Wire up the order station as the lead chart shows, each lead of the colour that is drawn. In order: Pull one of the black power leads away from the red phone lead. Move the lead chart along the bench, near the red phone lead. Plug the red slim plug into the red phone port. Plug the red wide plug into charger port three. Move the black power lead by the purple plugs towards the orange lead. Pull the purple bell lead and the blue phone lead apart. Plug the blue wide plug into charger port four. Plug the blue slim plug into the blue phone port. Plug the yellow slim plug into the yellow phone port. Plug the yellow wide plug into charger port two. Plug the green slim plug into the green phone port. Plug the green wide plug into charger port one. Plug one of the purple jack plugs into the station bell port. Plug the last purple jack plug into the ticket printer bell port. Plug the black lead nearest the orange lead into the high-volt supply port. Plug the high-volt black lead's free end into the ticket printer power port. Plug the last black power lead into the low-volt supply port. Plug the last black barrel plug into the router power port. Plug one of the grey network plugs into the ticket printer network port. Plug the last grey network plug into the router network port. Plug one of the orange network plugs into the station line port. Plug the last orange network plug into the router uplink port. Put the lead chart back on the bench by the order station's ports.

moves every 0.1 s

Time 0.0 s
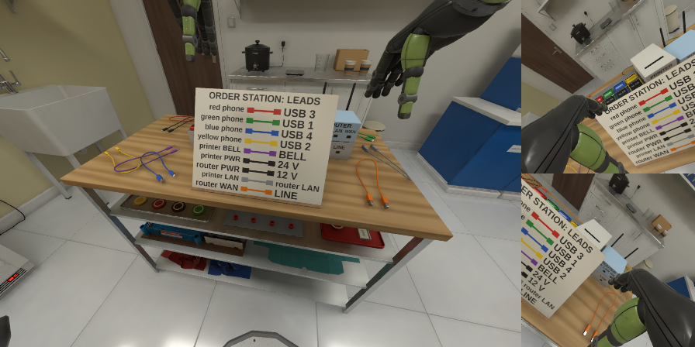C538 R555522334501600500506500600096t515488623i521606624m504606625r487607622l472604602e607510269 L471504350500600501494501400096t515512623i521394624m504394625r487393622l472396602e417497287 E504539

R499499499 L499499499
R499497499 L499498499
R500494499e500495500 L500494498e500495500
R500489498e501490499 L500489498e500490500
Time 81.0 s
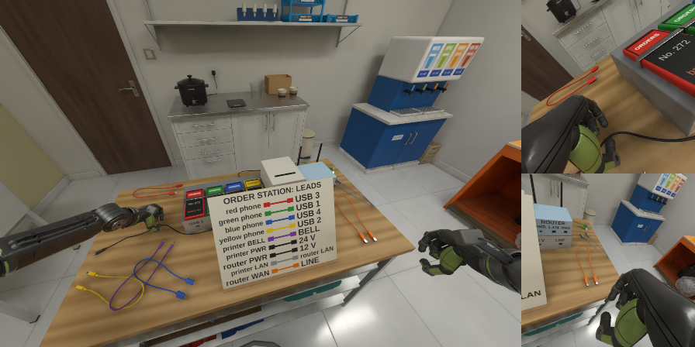C538 R595605302477597512547500588010t518529607i517565608m506544574r490540566l479539559e617597211 L397649356517599503517500401010t518471606i518436607m507456574r490460566l479461560e371568264 E504539

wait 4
L501499499
hold
L501499500
hold
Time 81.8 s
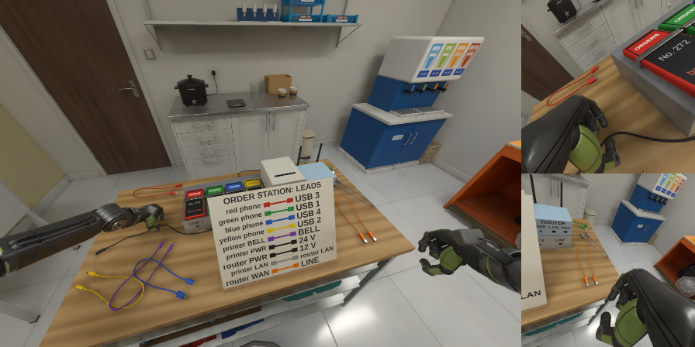C538 R595605302477597512547500588010t518529607i517565608m506544574r490540566l479539559e617597211 L397649356517599503517500402010t518471606i518436607m507456574r490460566l479461560e371568265 E504539

hold
hold
L499506502e502499505
L498513504t500498500
L499513504t500496499i500504499m500500499r500500499l500500499
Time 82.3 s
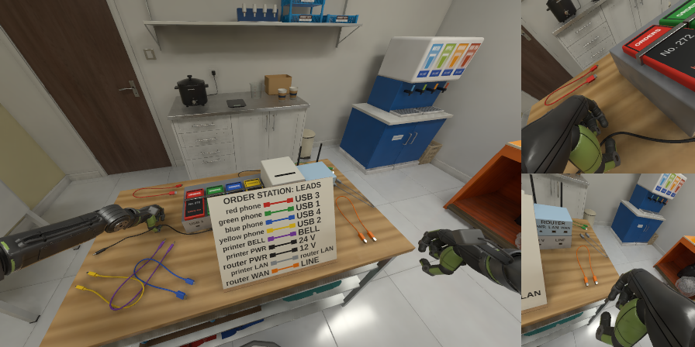C538 R595605302477597512547500588010t518529607i517565608m506544574r490540566l479539559e617597211 L396652357517598504517501401009t518471606i518436607m507456574r490460566l479461560e372569267 E504539

L500511501t500497500i500502500m499500500r500500501l501500500
L500508499t500495498i501505498m500500499r500500499l500500499
L500507498t500500501i500500501m500500501r500500501l500500501
L501503494t500498499i500504499m500500499r500500499l500500499
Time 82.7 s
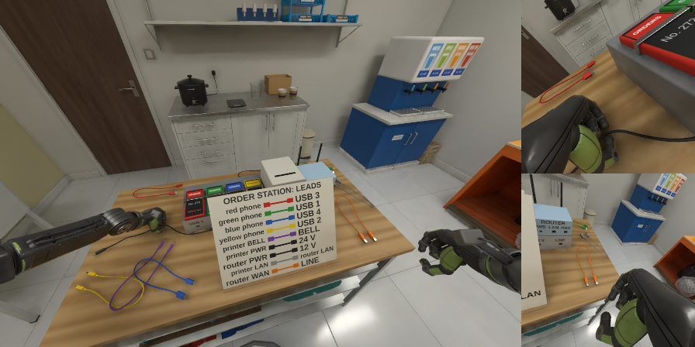C538 R595605302477597512547500588010t518529607i517565608m506544574r490540566l479539559e617597211 L397656358517598504517501401003t518466605i518440606m506457573r490460565l479461559e373571268 E504539

L503501489t500497499i500505499m500500497r500500497l501500497
L503501487i501504499l501500497
L503501487t500499500m500500497r500500497l501500497
L503500486t500500501i500500501m500500497r500500497l500500498
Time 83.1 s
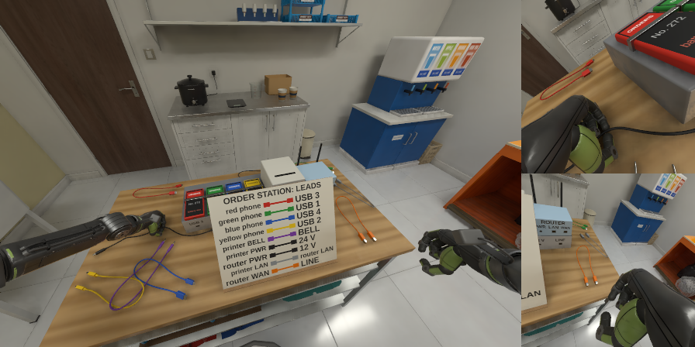C538 R595605302477597512547500588010t518529607i517565608m506544574r490540566l479539559e617597211 L398656353517599504517501401000t518463604i519443606m506457570r490460563l479461556e372570265 E504539

L504500486t500501501m500500497l500499498
L503500487r500499498
L502500489t500501501r500499500l500499500
L501494494t500502501i500498501m500500502r500499501l500500501
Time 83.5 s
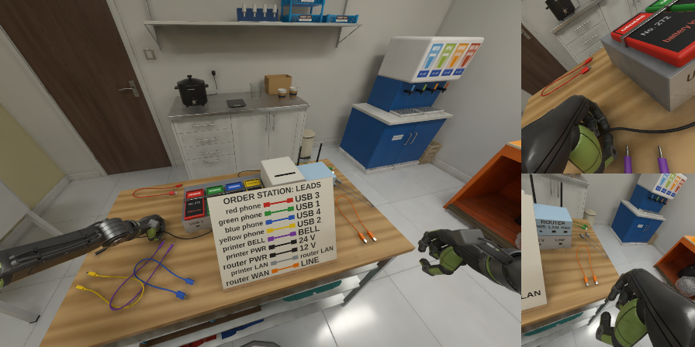C538 R595605302477597512547500588010t518529607i517565608m506544574r490540566l479539559e617597211 L399656348517598504517501402000t518463605i519443606m506457567r491459560l479460554e370569262 E504539

L501487498t500505503i499495501m500501503r500500502l500501502
L500478500t500506501i499493501m500502504r500502503l500502503
L501472500m500500505r500502503
L500465499m500499504r499500502l500500502
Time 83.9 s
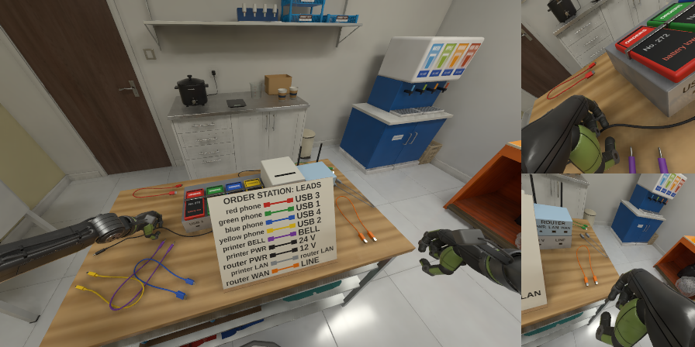C538 R595605302477597512547500588010t518529607i517565608m506544574r490540566l479539559e617597211 L399648348517599504517501402007t518469606i518437608m506458572r491461563l479462557e369565259 E504539

L501463498t500502500r500500502
L501468498t500501500r500499501l501500501
L501478499r500499502l501500501
L501489499l500500501
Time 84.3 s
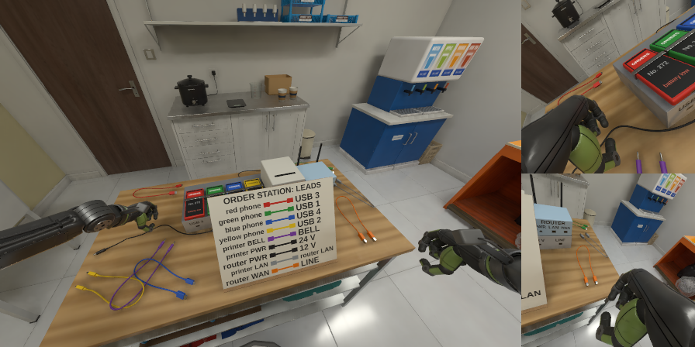C538 R595605302477597512547500588010t518529607i517565608m506544574r490540566l479539559e617597211 L399635348517599504517501402009t518471606i518436608m506457574r490460565l479461559e367561255 E504539

hold
L500498500
hold
L500500500
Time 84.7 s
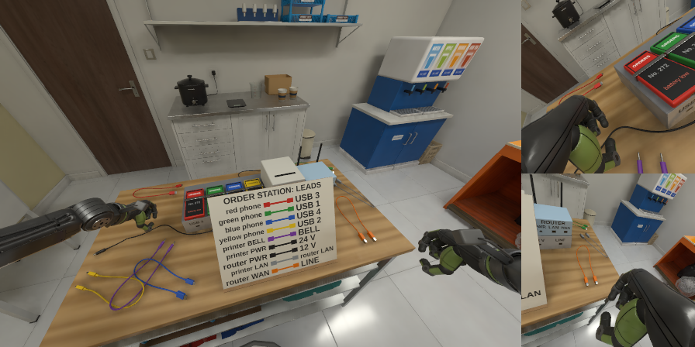C538 R595605302477597512547500588010t518529607i517565608m506544574r490540566l479539559e617597211 L399634347517599503517500401009t518471606i518436608m506457574r490460566l478461560e367560255 E504539

L499506504500498500500
L498513508500497500500
L497517511500496500500
L496519513500496500500
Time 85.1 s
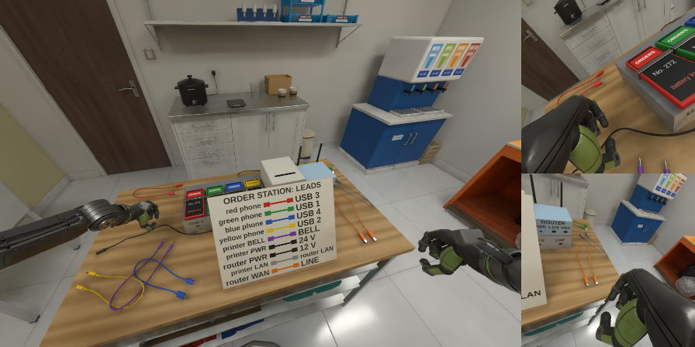C538 R595605302477597512547500588010t518529607i517565608m506544574r490540566l479539559e617597211 L398639351517598504521500402009t518471606i518436608m506457574r490460566l478461560e368563259 E504539

L496519513500495500500
L496518512500495500500
L497514510500496500500
L497511508500497501500
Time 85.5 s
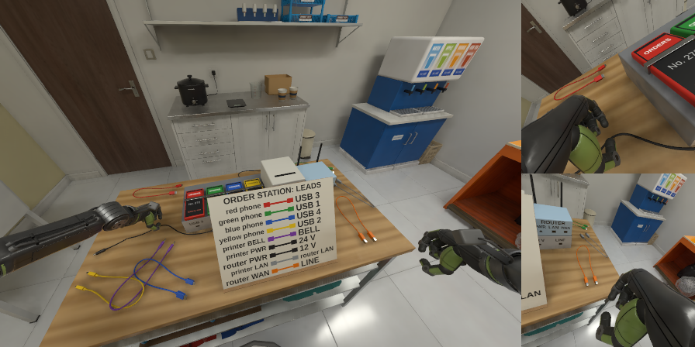C538 R595605302477597512547500588010t518529607i517565608m506544574r490540566l479539559e617597211 L397647356517598504527499404009t518471606i518436608m506457574r490460566l478461560e371568264 E504539

L498505504
hold
L501499499
hold
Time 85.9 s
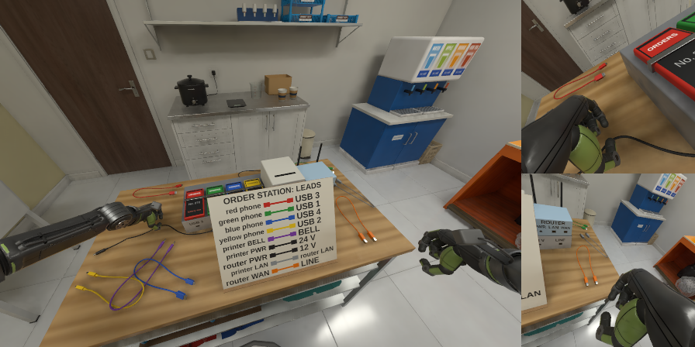C538 R595605302477597512547500588010t518529607i517565608m506544574r490540566l479539559e617597211 L396649357516599505529500404009t518471606i518436608m506457574r490460566l478461560e372569265 E504539

hold
L500501499500503500500
L499503499500507500500e500496502
L499504499500510500500
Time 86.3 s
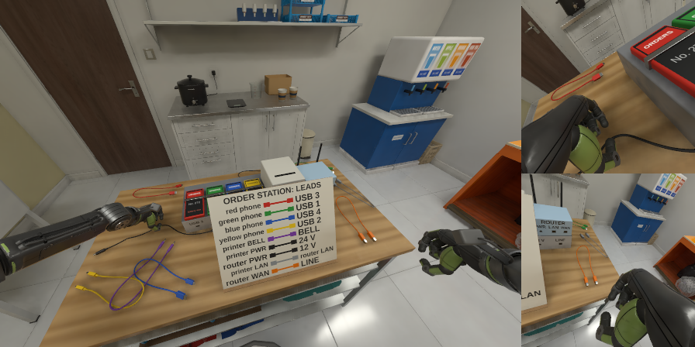C538 R595605302477597512547500588010t518529607i517565608m506544574r490540566l479539559e617597211 L396650357516599504524500403009t518471606i518436608m506457574r490460566l478461560e372569266 E504539

L499505499500512500500
L500506499500512499500
L499506500501511499500
L499507499501508500500
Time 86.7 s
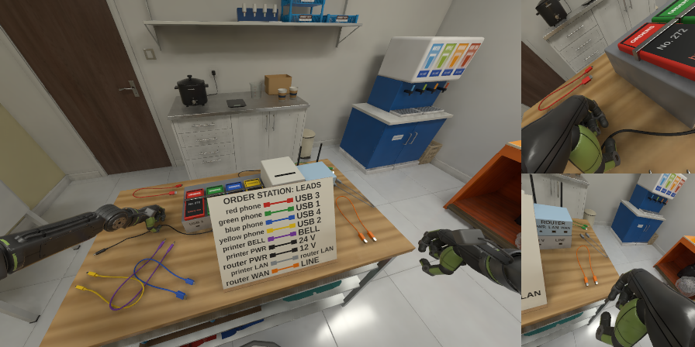C538 R595605302477597512547500588010t518529607i517565608m506544574r490540566l479539559e617597211 L396653357518598501507500400009t518471606i518436608m506457574r490460566l478461560e372569267 E504539

L499509499500504500500
L500509499
L500508499
L501505499
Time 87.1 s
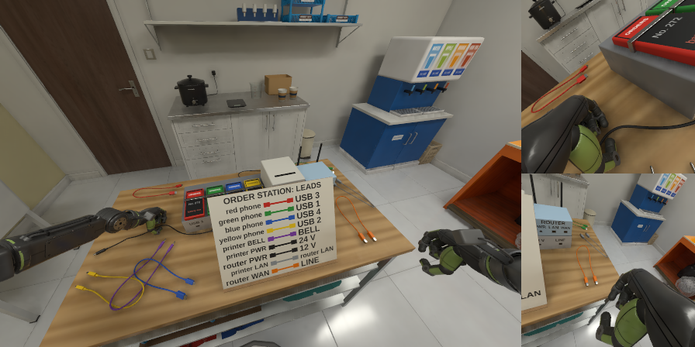C538 R595605302477597512547500588010t518529607i517565608m506544574r490540566l479539559e617597211 L395656357518598501503500400009t518470606i518436607m506457574r490460566l478461560e373570269 E504539

Li499499501
hold
L500505498t500501501
Lt500496501i500504501
L500504498
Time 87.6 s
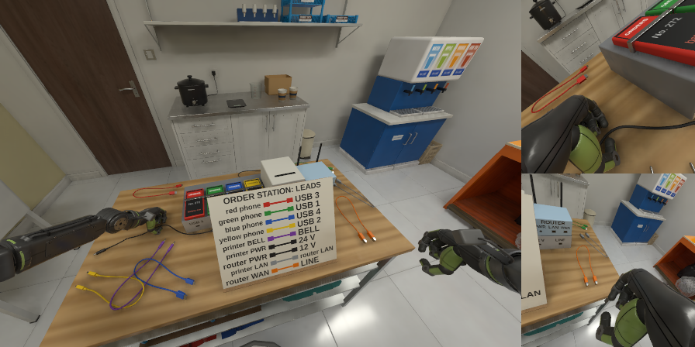C538 R595605302477597512547500588010t518529607i517565608m506544574r490540566l479539559e617597211 L395656358518598501503501400007t518469606i518438607m506457574r490460566l478461560e373570269 E504539

hold
L500504499t500497500i501505500
hold
Lt500498500i501504500
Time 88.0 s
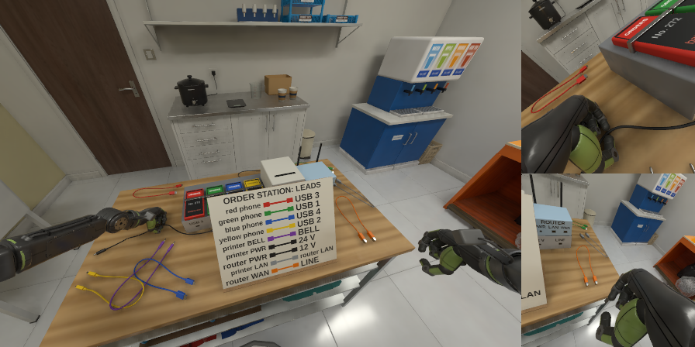C538 R595605302477597512547500588010t518529607i517565608m506544574r490540566l479539559e617597211 L395656358518598501503500400001t518466606i519443607m506457574r490460566l478461560e373571269 E504539

Lt500498501i500504501
Lt500497501i500504501
L500502498t500497501i500504501
L499502497t500497501i501504500
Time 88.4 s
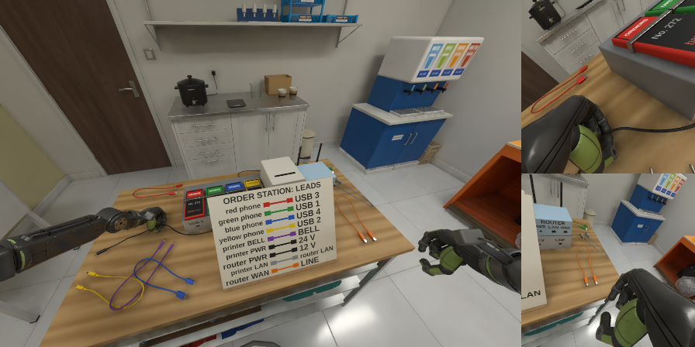C538 R595605302477597512547500588010t518529607i517565608m506544574r490540566l479539559e617597211 L395656358518598501503500400000t517463606i519447608m506457574r490460566l478461560e373570269 E504539

Lt500497500i501504499
L499502498t500496500i501505499
Lt500499499i500502499
Lt500495498i500505497m500500498r500500498l501499498
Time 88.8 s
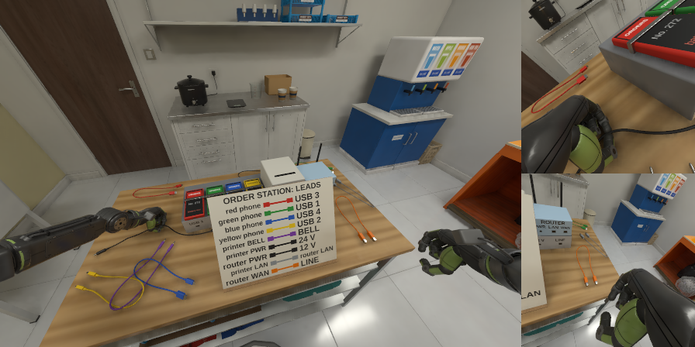C538 R595605302477597512547500588010t518529607i517565608m506544574r490540566l479539559e617597211 L395656358518598501503500400000t518463606i520448608m506457574r490460566l478461559e373570269 E504539

Lt501491495i501509494m500500497r500500497
Lt501490495m500500497l501500497
Lm500500497r500500497l501500497
L500498498m500500497r500500497
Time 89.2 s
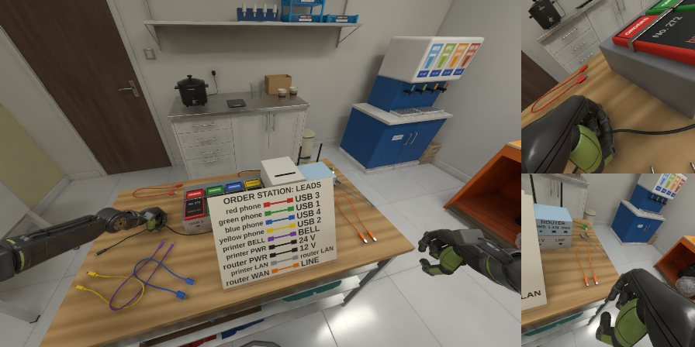C538 R595605302477597512547500588010t518529607i517565608m506544574r490540566l479539559e617597211 L395656357518598501503500400000t518461605i521449607m507457570r490460562l479461556e373570268 E504539

L501494498m500500497r500500497l500500498
L500491499m500500497r500500497l500500498
L501490500t501495498i500506497m500500497l500500498
L501489500t500497499i499504498m500500497r500499497l500499498
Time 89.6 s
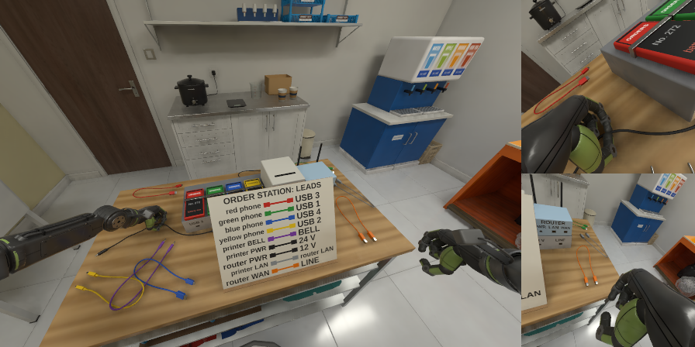C538 R595605302477597512547500588010t518529607i517565608m506544574r490540566l479539559e617597211 L396653357517598501503500400000t518461606i522449607m507457566r490460559l479460553e372569267 E504539

L500490499m500500497
L500493499m500499498l500499499
Lr499499499l500499499
Lm500499499
